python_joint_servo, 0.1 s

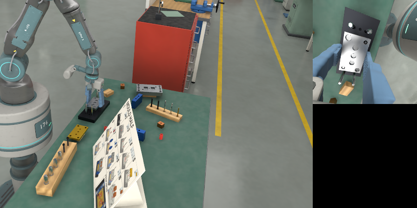R joints -25 21 136 5 28 -67, 340 153 56, -10 0 -100, -99 4 10, 58. Torso joints 195. Base. Camera 906 -1093 924, -14 83 -53, 97 23 11
arm.servo_j([-0.432, 0.373, 2.372, 0.081, 0.486, -1.175])
arm.gripper.move(0.058)
torso.move(0.195)
base.move(0.000, 0.000, 0.000)

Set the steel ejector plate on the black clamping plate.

arm.servo_j([-0.434, 0.382, 2.376, 0.081, 0.468, -1.173])
arm.gripper.move(0.048)
